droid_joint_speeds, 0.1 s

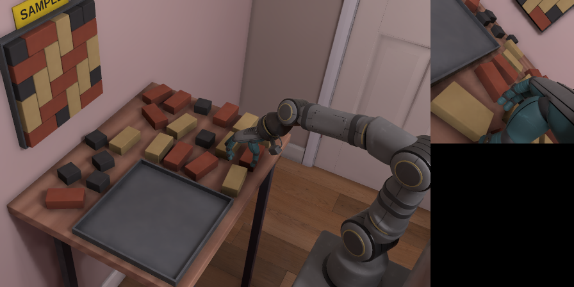R joints 26 -16 9 125 26 39 -37, 421 -49 64, 0 1 -100, 100 8 0, 49, tips 13 8 105, 18 70 106, 4 70 105. Torso joints 358. Base. Camera 56 836 940, 34 -67 -66, -86 -50 7

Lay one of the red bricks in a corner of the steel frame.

[0.06, 0.32, -0.37, -0.24, 0.22, 0.13, -0.58, 0.39, 0.000, 0.000, 0.000, 0.000, 0.000, 0.000, 0.000, 0.000, 0.000, 0.000, 0.000, 0.000, 0.00]
